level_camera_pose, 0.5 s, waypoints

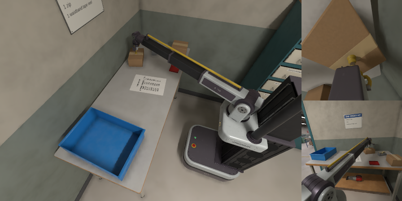R -148 855 1267, -10 99 9, -85 -14 50, 0. Camera 943, 0 79 62, 100 0 0
R463714567490599509415486550000

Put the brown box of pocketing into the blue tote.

R462677560477595519420471552000
